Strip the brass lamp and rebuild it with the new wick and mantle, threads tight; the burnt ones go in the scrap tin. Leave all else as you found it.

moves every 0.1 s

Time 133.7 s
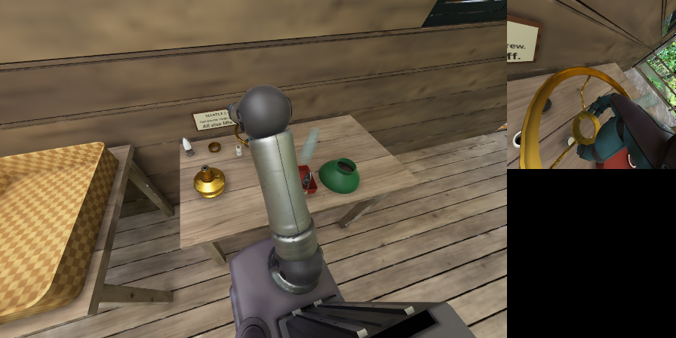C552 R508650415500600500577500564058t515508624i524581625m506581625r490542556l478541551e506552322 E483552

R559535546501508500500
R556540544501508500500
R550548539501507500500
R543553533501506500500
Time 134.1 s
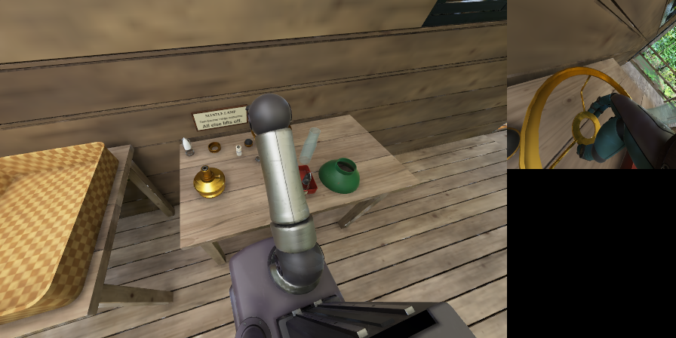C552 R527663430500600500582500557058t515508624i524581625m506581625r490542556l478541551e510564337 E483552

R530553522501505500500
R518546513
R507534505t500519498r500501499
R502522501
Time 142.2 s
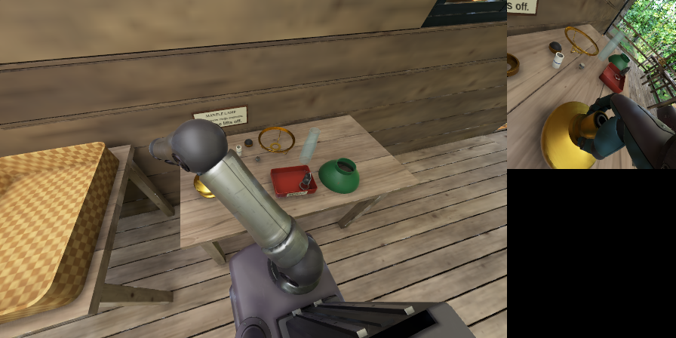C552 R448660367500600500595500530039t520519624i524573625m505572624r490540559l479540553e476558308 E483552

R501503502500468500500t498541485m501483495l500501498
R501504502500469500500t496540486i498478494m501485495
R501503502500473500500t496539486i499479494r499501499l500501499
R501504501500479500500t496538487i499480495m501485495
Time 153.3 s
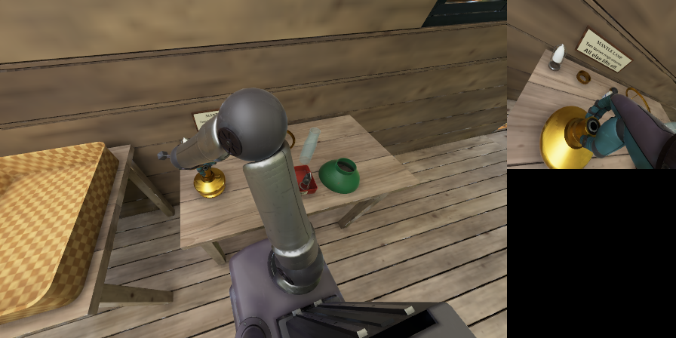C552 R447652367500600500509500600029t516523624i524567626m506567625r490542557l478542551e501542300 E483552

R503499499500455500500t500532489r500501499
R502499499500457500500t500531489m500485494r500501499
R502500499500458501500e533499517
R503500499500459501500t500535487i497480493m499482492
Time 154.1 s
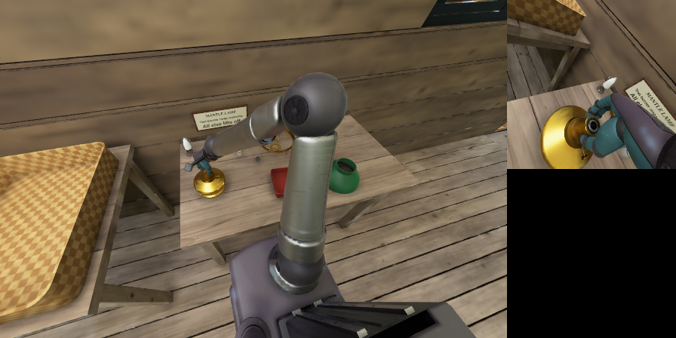C552 R447653367501600500423501564028t516524624i525567626m506567625r490543556l478542551e526543315 E483552

R503500499499456501500
R503499499499453501500t502537486i496479493
R503498500499451501500t502535487i495480493m499481492
R503498500499450501500t502534487i495481493
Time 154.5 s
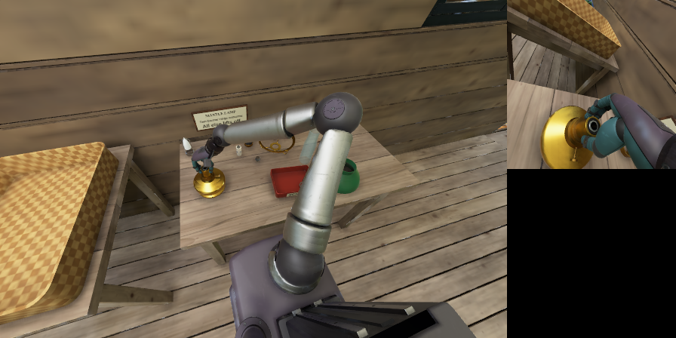C552 R447652367501600500401501517028t514524624i525566626m506568625r490543556l478542551e549564336 E483552

R503498501499448501500t503532488i496482494m500482493
R503499501499447501500t503532489i497482494
R503499501499446501500
R503499501499446500500
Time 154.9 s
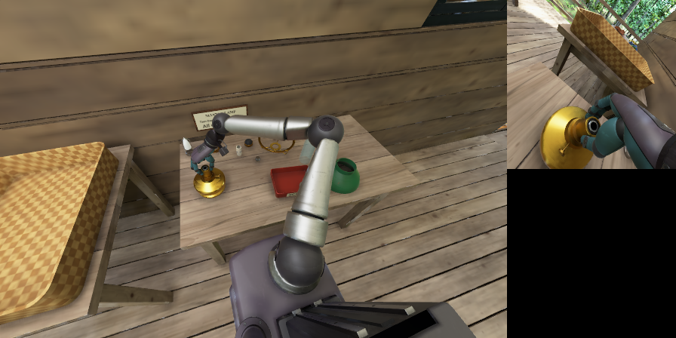C552 R447652367500600500409500458029t515524624i525567626m506568626r490543556l478542551e552587349 E483552

R503499501500446500500
R502499501500449500500t502531489i497483494m499483493
R502499501500453500500e455521513
R502499501499460500500
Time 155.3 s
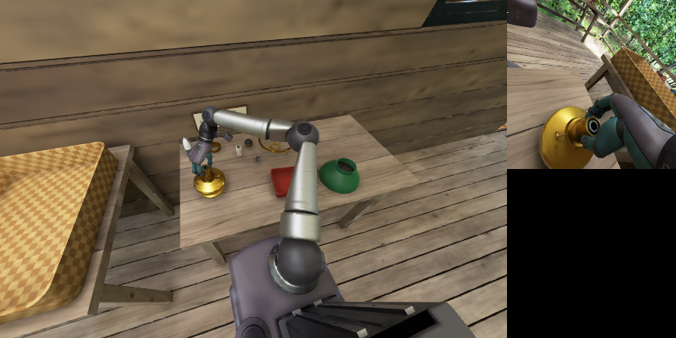C552 R447652367500600501448500414029t515524624i525567626m506568626r490543556l478542551e539597356 E483552

R502499501500468499500t503535487i496480493m500480491
R502499501500477499500t503538485i496479492m500479490
Ri497478492
Ri497479492m499479491
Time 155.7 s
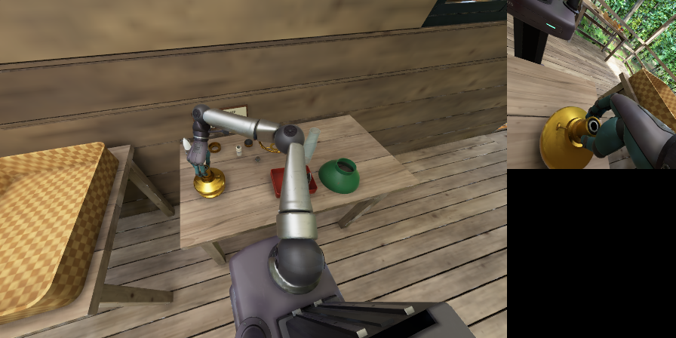C552 R447653367500600500477500403028t515524624i524567626m507568626r490543556l478542551e530600357 E483552

Rt503537485
Rt503536486i496480493m499480491
R502499501500500500500
Rt502528491i498485495m500484494
Rt501510498i499495499m500494498
R501499501500500500500t500499500i500501500m500501500
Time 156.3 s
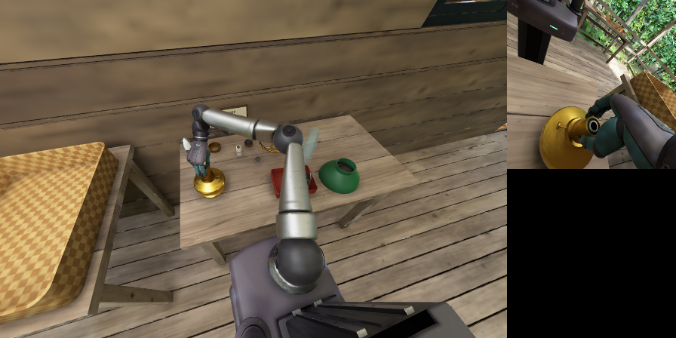C552 R447652367500600500478500402030t515523624i524568626m506569626r490543556l478542551e529600357 E483552

Rt500497500i500503500m500503500
Rt500495500i500504500m500504500
R502499500500507500500t500486499i500515499m500515499r500500503l501498502
R501499499500516500500t500489500i499516499m500515499r500499504l500499503
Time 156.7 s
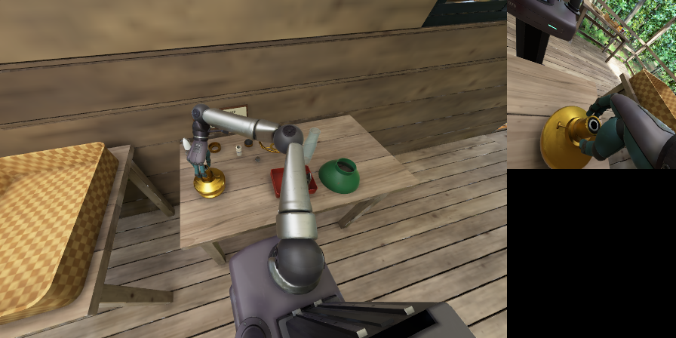C552 R448652367500600500474500403051t515513624i524579626m506580626r490542558l479541552e530600357 E483552

R502499499500528500500t500494500i499509499m500508499r500498507l500498506
R501499499500538500500i500501500m501500500r500499504l500499504e538491494
R501499499500548500500m500498500r500501503l500500502
R501499499500555500500r500500502l501500502
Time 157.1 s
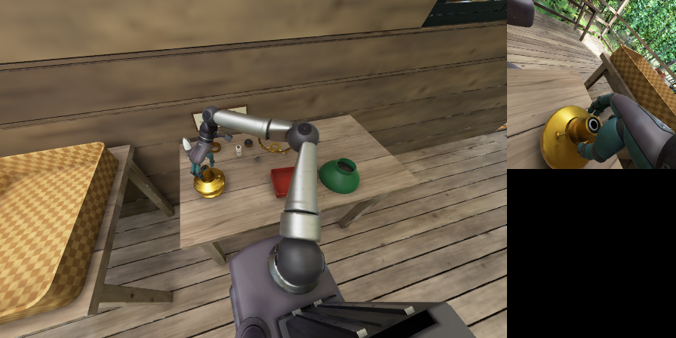C552 R447652367501600500435501424058t515510624i524583625m506584625r490542563l478540557e541596355 E483552

R501499499500560501500i500499500r500500502e547466477
R501499499500562501500m500499500
R501499499500562501500r500499501l500500501
R501499498500561501500r500499501
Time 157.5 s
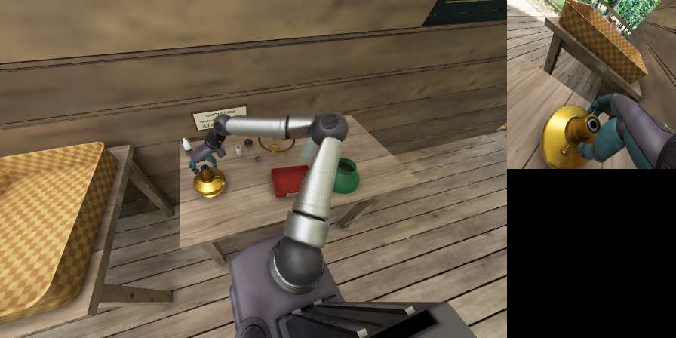C552 R447652367501600500401501485058t515510624i524583625m506583625r490541565l479539559e553581346 E483552

R501500498501559501500r500499501l500500501
R501500498501557500500
R501499499501551500500
R501497500501546501500e428439433
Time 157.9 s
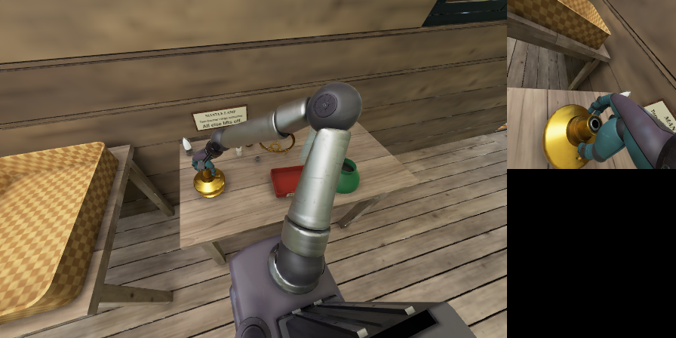C552 R448653366502600499412502547057t515510624i524583625m506583625r490540566l479539559e540552326 E483552

R501496501501541501500e431457439
R501496501501537501500e437471445
R500496500501534501500e443481451
R500496500501534501500e450489458
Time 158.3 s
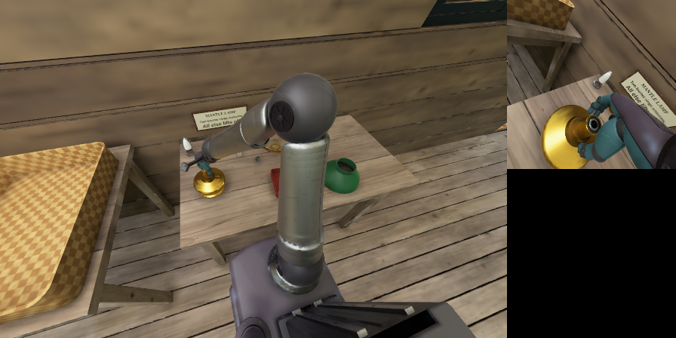C552 R448653367500600499440501580057t515510624i524583625m506583625r490540566l479539559e518541308 E483552

R501497500501538500500e455494464
R501498501501543500500
R501498501501548500500
R501498500501552500500
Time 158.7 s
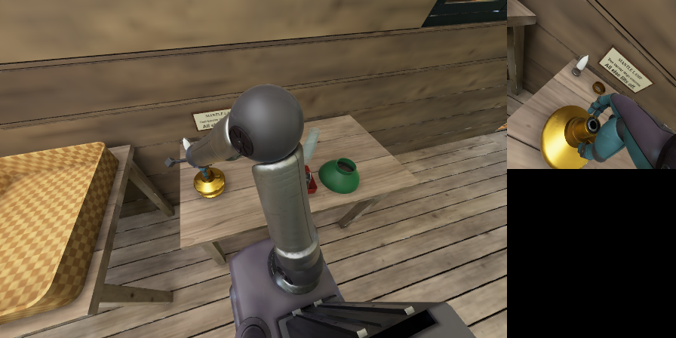C552 R447652367499600499485501599057t515510624i524583625m506583625r490540566l479539559e504540298 E483552

R501498500501556499500
R502500499501558499500
R501500499500559499500
R501501498500560499500e463525517
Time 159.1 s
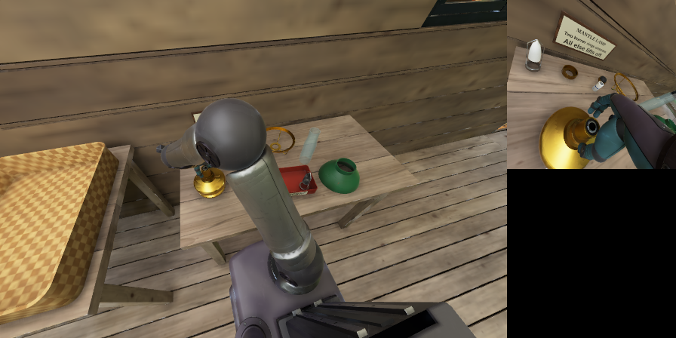C552 R448652368499600501550500587057t515510624i524583625m506583625r490540566l479539559e492544298 E483552

R501501498499560499500
R501501498499559499500
R501500498499553500500
R501500498499546500500
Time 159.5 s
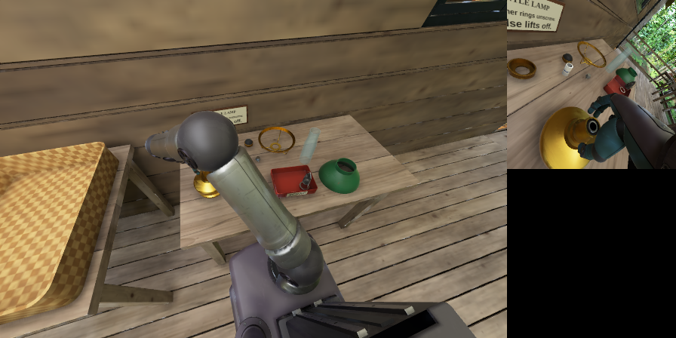C552 R448652367500600501593500538057t515510624i524583625m506583625r490540566l479539559e482553304 E483552

R501500498499536500500
R502500499499528500500
R501500499500517500500
hold
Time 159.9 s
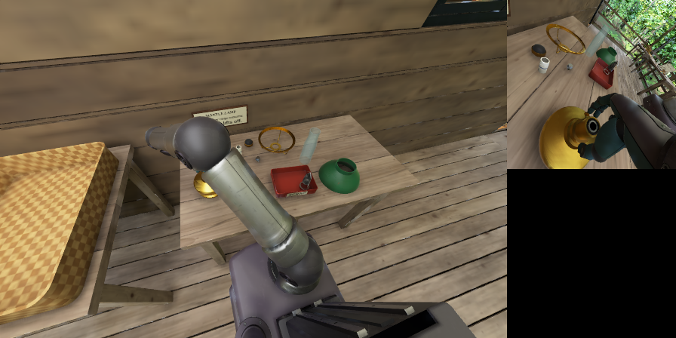C552 R448652367500600500600500508057t515510624i524583625m506583625r490540566l479539559e477558308 E483552

hold
hold
hold
Rt500511500i500489500m500489500
Rt500512500i500488500m500488500
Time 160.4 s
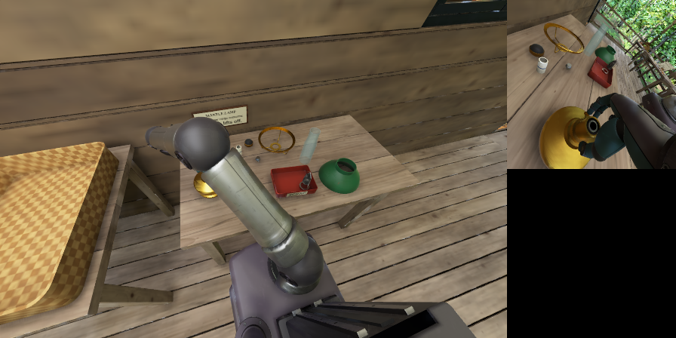C552 R448652367500600500600500507046t515516624i524577625m506576625r490540566l479539559e477559309 E483552

Rt500512500i500488500m500488500
R501499500500499500500t500510500i500489500m500489500
Rt500497500i500495500m500495500
R502500500500498500500t501506498i499497499m500497498
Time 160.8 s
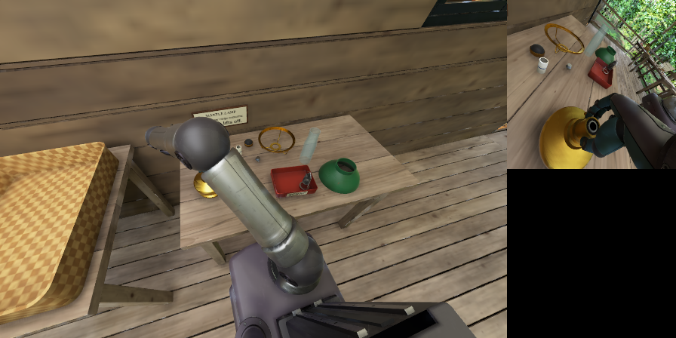C552 R448652367500600500600500508033t515520625i524568626m506568626r490540566l479539559e477559309 E483552

R501500499500493500500t503525493i498490497m499490495r500501498l500500498
R500499499500485500500t504540485i497483494m499483492r500500497
R501499499500474500500t505543482i497480493m499481492r500500497l501500497
R502499500500463500500t504543481i497478492m500479491r500500497
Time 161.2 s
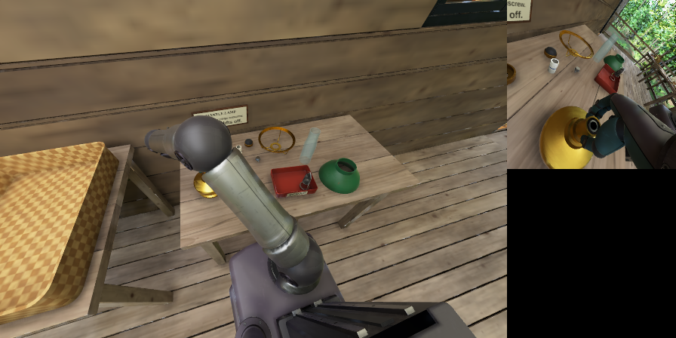C552 R448652367500600500596500527028t516524624i523567625m505567625r490540563l479539557e478557307 E483552

R502499500500455500500i498477492r500500497l501501498
R502499499500450500500r500500497l501501498e527475484
R501499499500448500500i497478492r500500497l500500498
R501499499500448500500t504542481i496479492l500500498
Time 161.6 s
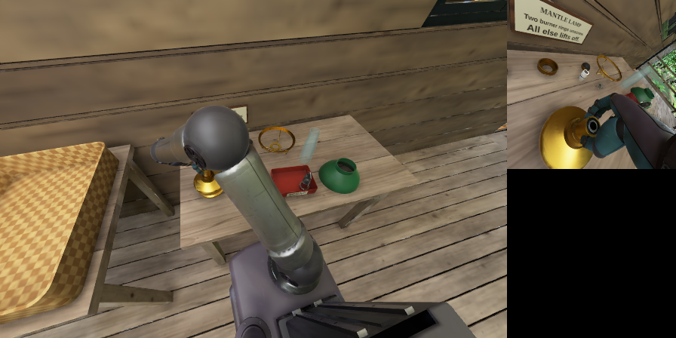C552 R448652367500600500566500575028t515523624i525567625m507567625r490540559l479540554e486549301 E483552

R501499499500449500500t504541483i496480493m498481492r500501497l500500498
R502499499500450500500t503539483i496481493l500501498
R502499499500451501500t503539484m499482492
R502499499500453501500t503538485m501483493r499501499l500501499
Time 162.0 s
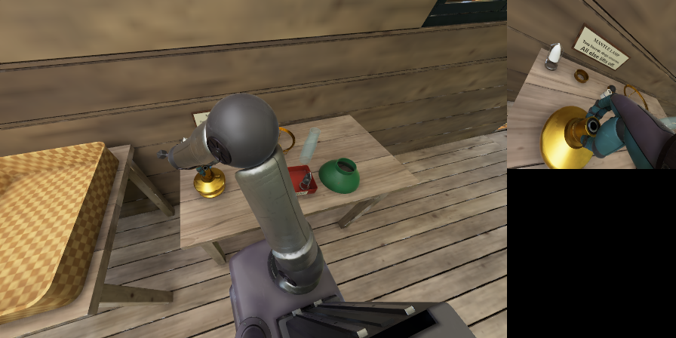C552 R447652367500600500513500599028t516524624i523567625m505567625r490541557l478541552e497542297 E483552

R503499499500455501500t503538484i498480493m501482492l500501499
R502499499500456500500t502539484r499502499
R502499499500457500500
R502500499500459500500
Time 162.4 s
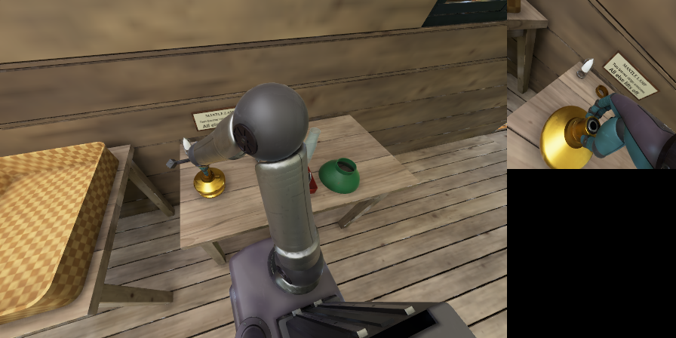C552 R447652367501600499463501593028t515524624i524567625m506567625r490543556l478542551e506539298 E483552

R503500499500461501500
R503500499500464501500e546506537
R503500499500465501500e552513544
R503500500500465500500e557520549
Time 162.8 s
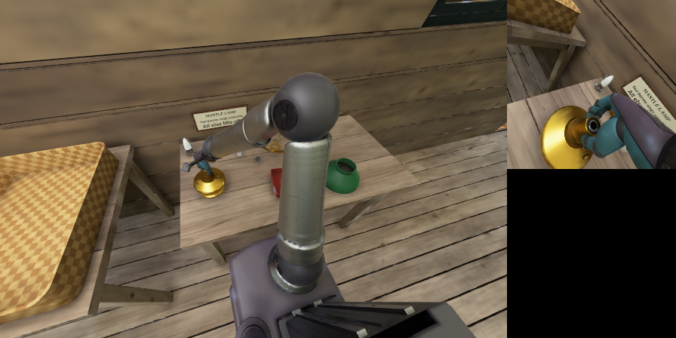C552 R447652367501600501427500569028t514524624i524568625m506568625r490543556l478542551e519541308 E483552

R502500500499463501500e563531554
R502500500498460501500
R502499500498456501500
R503498500499453501500
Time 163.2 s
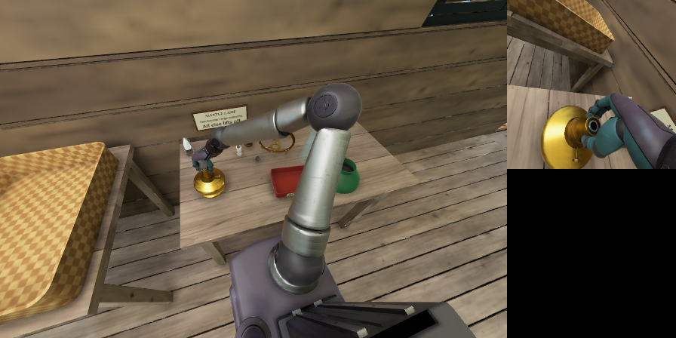C552 R447652367501600501404501528028t514524624i524567625m506568625r490543556l478542551e540553327 E483552

R503498500499450501500
R503498500499449501500
R503499500499448501500
R502499500499447501500
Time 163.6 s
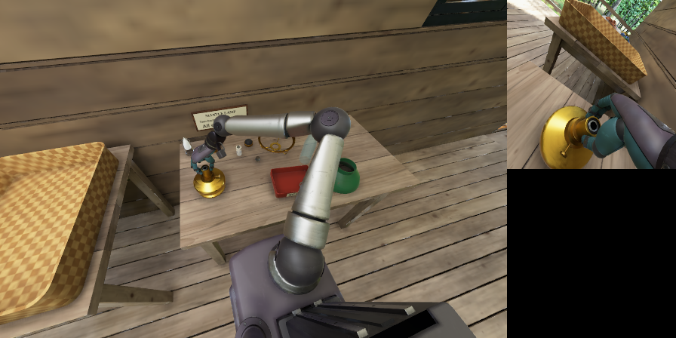C552 R447652367500600501405501469028t514524624i524567625m506568625r490543556l478542551e552576343 E483552

R502499500499447500500
R502499500499446500500e466544527
R502499500499448499500
R502498500499452499500
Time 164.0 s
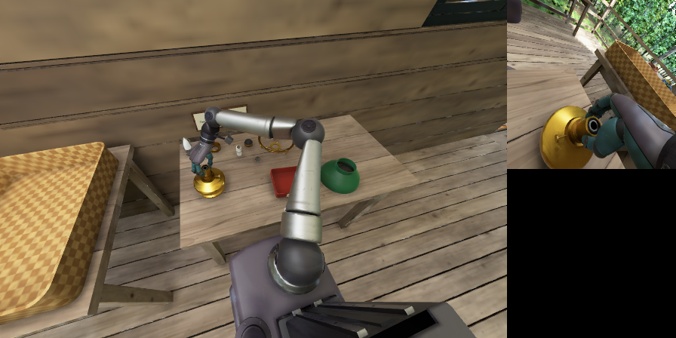C552 R447652367500600501440500420028t513524624i524567625m506568625r490543556l478542551e543591353 E483552

R501497500499458499500
R501496500499466500500
R501495500499475500500t506538485m499480492
R501496500500485500500
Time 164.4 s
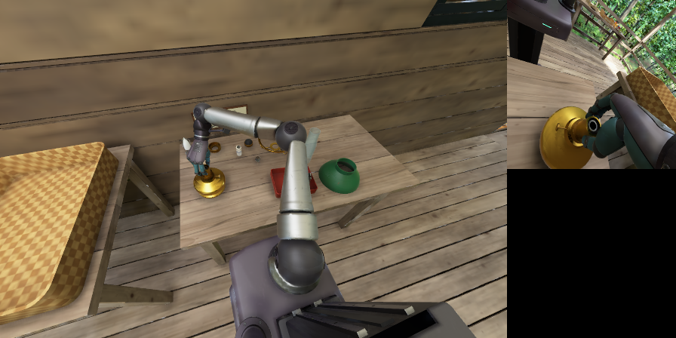C552 R448651367499600500474499403028t513524624i524567625m505568625r490543556l478542551e531596356 E483552

hold
hold
R501499499
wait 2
R501493499
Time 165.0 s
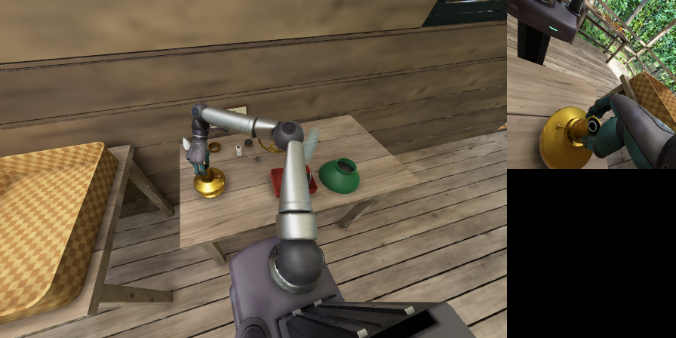C552 R447651367500600500478500402028t513524624i524567625m505568625r490543556l478542551e529596356 E483552

R501485499
R501474499e498492498
R501464499e497488496
R501462499e496487496
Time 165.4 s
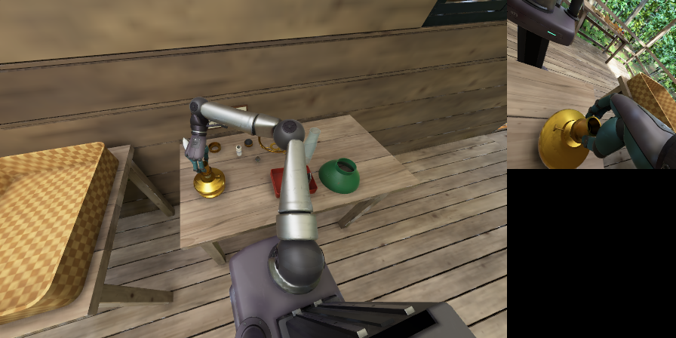C552 R448644367500600500478500403028t513524624i524567625m505568625r490543556l478542551e529593355 E483552

R501464499
R501475499t506537485
R501486499
hold
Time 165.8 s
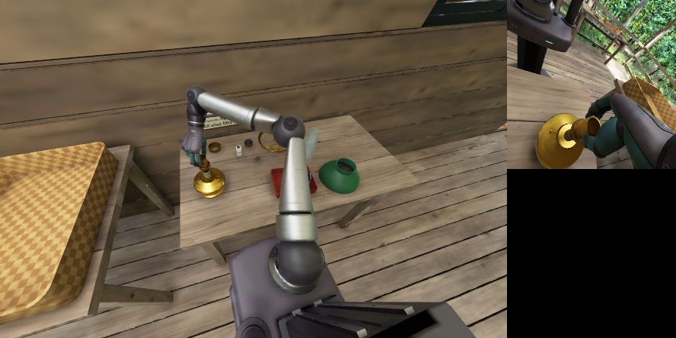C552 R448635367500600500478500403028t514524624i524567625m505568625r490543556l478542551e528589354 E483552

hold
hold
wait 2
R501493499
R502487500500501500500
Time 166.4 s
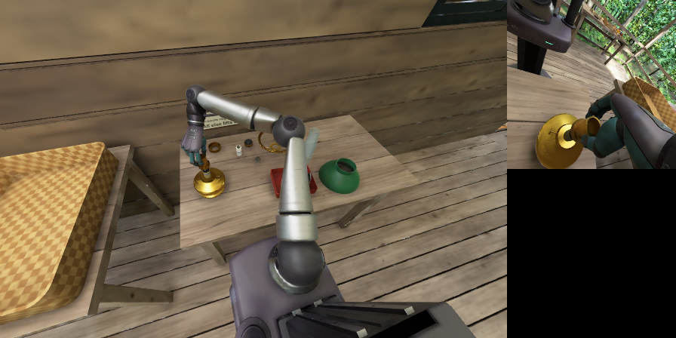C552 R448634367500600500478500403028t514524624i524567625m505567625r490543556l478542551e528589353 E483552

R506479504500504500500
R512477509500510500500
R522484517500519500500
R530496523500527500500
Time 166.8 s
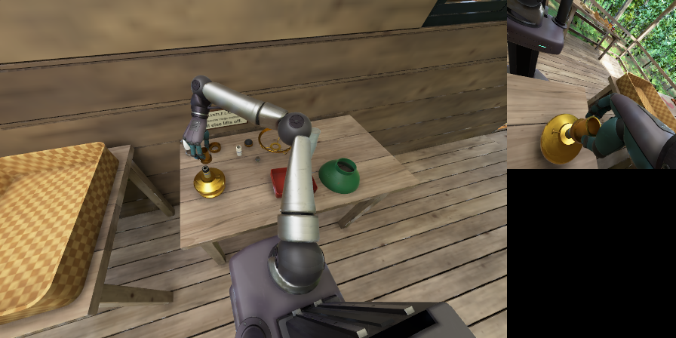C552 R452628370500600500464500407028t514524624i524567625m505567625r490543556l478542551e531585352 E483552

R535509527500532500500
R536518528500535500500e551501492
R534525528500536500500e551504490
R533530527500537500500e549505489
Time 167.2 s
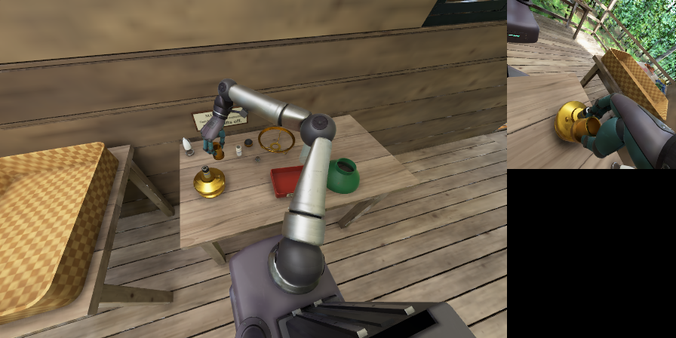C552 R463634380500600500430500428028t514524624i524567625m505567625r490543556l478542551e547585349 E483552

R531533525500537500500e546503486
R530535524500537500500e542502485
R528537522501537500500e538501484
R527538521501537500500e533499483
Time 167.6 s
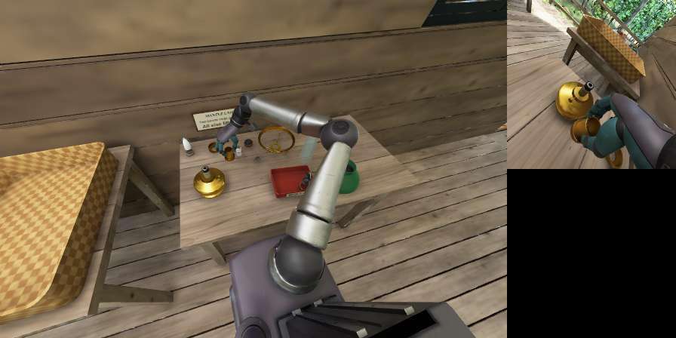C552 R473646388500600500406500465028t514524624i524567625m505567625r490543556l478542551e562586344 E483552

R525540520501537500500
R523542518500537501500
R521544516500536501500
R518546514501534500500
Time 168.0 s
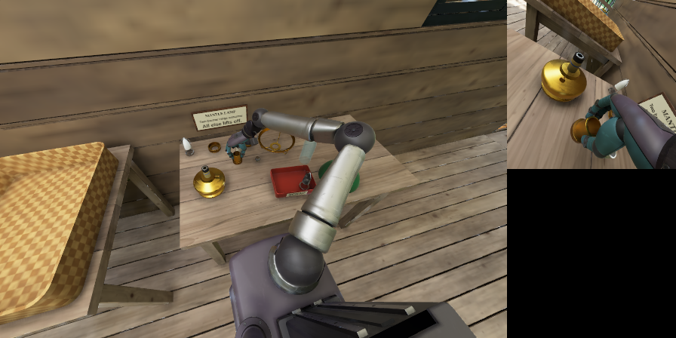C552 R481661395500600499400500507028t514524624i524567625m505567625r490543556l478542551e570584339 E483552

R513544510501526500500
R507539505501517500500
R504529502i497479493
R501520500
